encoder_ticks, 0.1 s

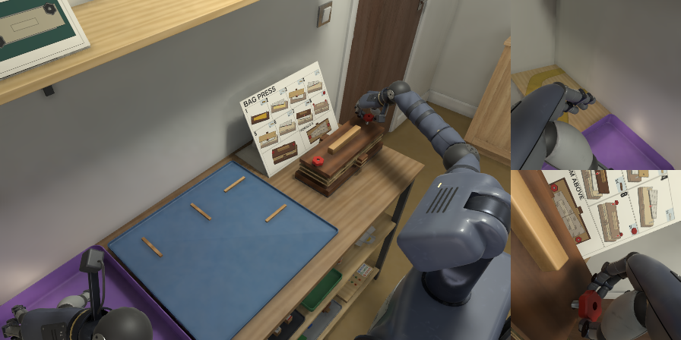R joints 50 73 -31 56 69 -57 -40, 539 -750 137, 3 -45 -89, 100 10 -2, 34, tips 15 22 125, 24 70 126, 6 70 125, -10 43 55, -22 42 50. L joints 92 82 -52 111 62 -82 100, 535 447 421, 69 -33 -65, -48 -87 -7, 96, tips 15 12 123, 21 -106 124, 4 -106 125, -13 -107 122, -28 -104 102. Torso joints 624. Camera 66 488 1029, 47 -56 -68, -77 -64 -1
2620,2883,1693,2681,2834,1405,1595,34,15,22,125,24,70,126,6,70,125,-10,43,55,-22,42,50,3093,2982,1458,3314,2758,1120,3181,96,15,12,123,21,-106,124,4,-106,125,-13,-107,122,-28,-104,102,624

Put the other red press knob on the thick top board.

2613,2881,1693,2679,2836,1413,1594,19,15,33,123,23,64,124,6,66,124,-10,44,55,-22,42,50,3093,2982,1458,3314,2758,1120,3181,96,15,12,123,21,-106,124,4,-106,125,-13,-107,122,-28,-104,102,624
